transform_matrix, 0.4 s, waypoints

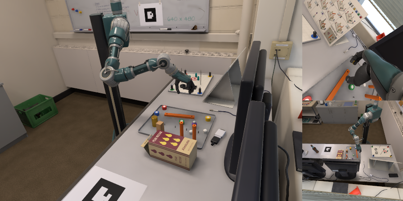R 394 -494 892, 1 1 -100, 99 -17 1, 47, tips 15 16 124, 24 78 125, 7 78 125, -10 41 66, -21 39 60. Base. Camera 174 -1490 1420, 2 87 -49, 99 -8 -10
matrix: 0.167 0.986 0.007 0.394 0.986 -0.167 0.005 -0.494 0.006 0.007 -1.000 0.892; gripper: 0.047; thumb: 0.015 0.016 0.124; index: 0.024 0.078 0.125; middle: 0.007 0.078 0.125; ring: -0.010 0.041 0.066; little: -0.021 0.039 0.060
base: 0.000 0.000 0.000

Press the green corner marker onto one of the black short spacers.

matrix: 0.359 0.933 0.005 0.354 0.933 -0.359 -0.008 -0.592 -0.006 0.008 -1.000 0.789; middle: 0.007 0.077 0.125
